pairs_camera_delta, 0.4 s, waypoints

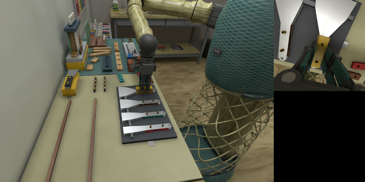R 41 -28 846, -4 80 59, -17 -59 79, 25. Base. Camera 523, 4 -81 -59

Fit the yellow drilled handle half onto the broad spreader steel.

position x=+0 y=+7 z=+5 grip=-10
